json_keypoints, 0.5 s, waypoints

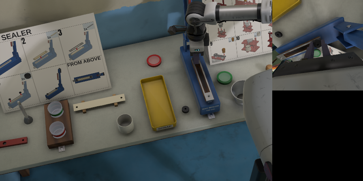R 745 162 93, 0 0 -100, 98 -21 0, 24. Camera -313 453 1384, 60 -3 -80, -19 -98 -10
{"arm": {"points": [744.5, 161.5, 212.6, 723.3, 166.5, 92.6, 766.7, 157.3, 92.7]}}

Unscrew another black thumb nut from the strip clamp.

{"arm": {"points": [744.3, 161.1, 213.1, 734.8, 159.1, 93.0, 754.2, 164.2, 93.1]}}
